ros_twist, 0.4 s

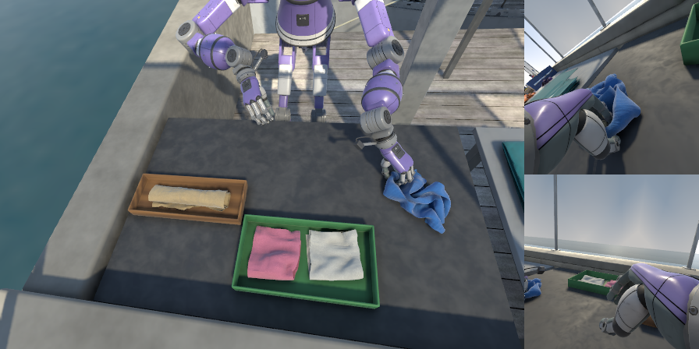R 584 -66 969, 31 54 -78, 93 1 37, 34, tips 15 22 124, 21 71 125, 4 72 125, -13 72 122. L 700 347 815, 5 7 -100, -60 -80 -9, 18, tips 16 -35 121, 21 -66 124, 4 -70 124, -13 -71 122. Base. Camera 1219 77 1647, -50 -17 -85, -15 98 -11

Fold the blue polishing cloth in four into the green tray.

right_twist: {linear: {x: 0.000, y: 0.000, z: 0.000}, angular: {x: 0.00, y: 0.00, z: 0.00}}
right_gripper: {position: 0.035}
right_thumb: {thumb_x: 0.000, thumb_y: 0.000, thumb_z: 0.000}
right_index: {index_x: 0.000, index_y: 0.000, index_z: 0.000}
right_middle: {middle_x: 0.000, middle_y: 0.000, middle_z: 0.000}
right_ring: {ring_x: 0.000, ring_y: 0.000, ring_z: 0.000}
left_twist: {linear: {x: 0.000, y: 0.001, z: -0.008}, angular: {x: 0.00, y: 0.00, z: 0.00}}
left_gripper: {position: 0.020}
left_thumb: {thumb_x: -0.002, thumb_y: 0.024, thumb_z: 0.009}
left_index: {index_x: 0.001, index_y: -0.003, index_z: 0.003}
left_middle: {middle_x: -0.001, middle_y: 0.003, middle_z: 0.003}
left_ring: {ring_x: 0.000, ring_y: 0.017, ring_z: 0.000}
cmd_vel: {linear: {x: 0.000, y: 0.000}, angular: {z: 0.000}}
